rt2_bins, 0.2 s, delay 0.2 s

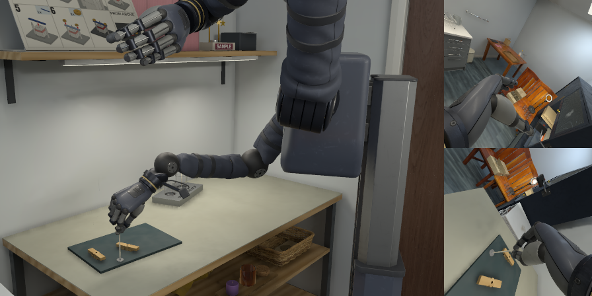R 569 39 101, 43 0 -90, 30 94 14, 0, tips 15 39 125, 16 54 126, 7 43 71, -10 41 63, -22 39 57. L 365 414 614, 77 50 -39, 55 -83 3, 96, tips 15 12 123, 21 -106 124, 4 -106 125, -13 -107 122, -28 -104 102. Base. Camera 23 1093 609, 23 -95 -23, -97 -24 1

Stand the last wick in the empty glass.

0 130 110 153 128 129 118 255 128 128 128 128 128 128 128 128 128 128 128 128 128 128 128 128 128 128 128 128 128 0 128 128 128 128 128 128 128 128 128 128 128 128 128 128 128 128 128 128
